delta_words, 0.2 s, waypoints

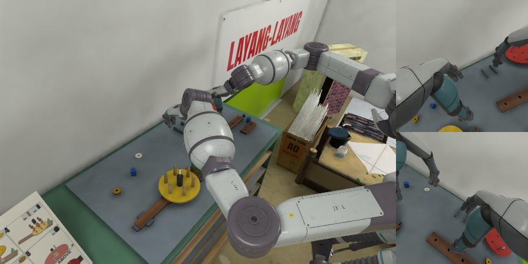R 91 689 987, -10 99 -14, -89 -3 46, 101, tips 21 -3 153, 34 119 155, 9 118 155. L -23 668 849, 12 98 13, 78 -1 -63, 99, tips 21 2 153, 33 -118 155, 9 -118 154. Base. Camera 1677, 4 63 78, 100 -7 0

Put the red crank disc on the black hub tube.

R right 13 away 55 tipnear 1 cw 3 open 1t500500500i500500500m499500500 L right 13 up 1 away 55 tipaway 1 ccw 1 tipright 1t500500500i500500500m500501500 B500500500
